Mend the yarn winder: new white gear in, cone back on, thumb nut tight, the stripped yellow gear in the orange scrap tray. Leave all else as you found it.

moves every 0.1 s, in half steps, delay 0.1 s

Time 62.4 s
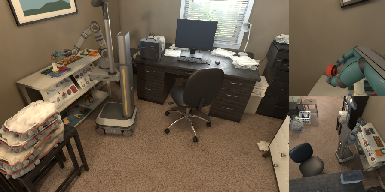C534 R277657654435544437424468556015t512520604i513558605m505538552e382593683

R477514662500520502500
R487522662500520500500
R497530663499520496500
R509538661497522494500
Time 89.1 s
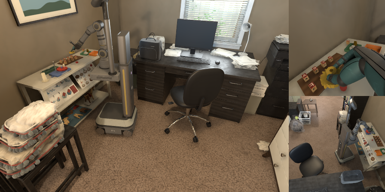C534 R295668734423563508511500599010t513524604i513554606m506538553e389592689

R560522638502542500500
R560522638502542500500
R560522638500542498500
R558522638500540500500
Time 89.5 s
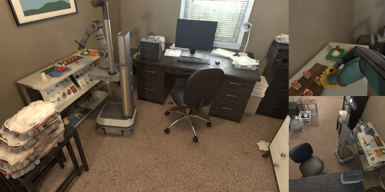C534 R306672760427563528536500593010t513524604i513554606m506538553e383593693

R558522638500538500500
R558522638502536500500
R558522638500534500500
R558526636500530500500
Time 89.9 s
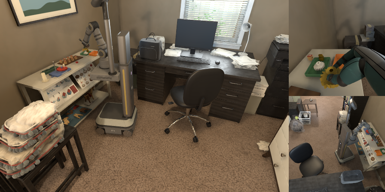C534 R317676785436563544557500582010t513524604i513554606m506538553e374596700

R555532631500528500500
R550542615502524500500
R538556593502518500500
R527564564500512500500
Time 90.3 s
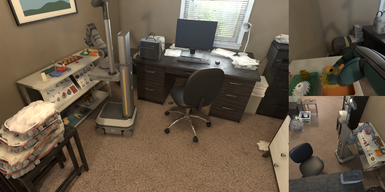C534 R328682809445563554571500571010t513524604i513554606m506538553e365604711

R514564536500508500500
R505550515500506500500
hold
R498510500
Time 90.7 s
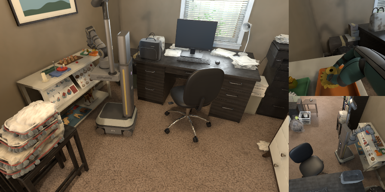C534 R332692818449563558575500566010t513524604i513554606m506538553e359612718

hold
hold
hold
R502518500
R502536500
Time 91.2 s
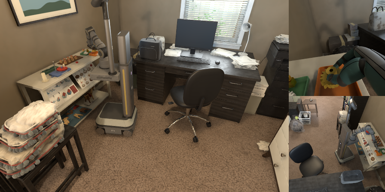C534 R331694818449563558575500566010t513524604i513554606m506538553e358613719

R502548500
R500544498
R500532498
R500522498
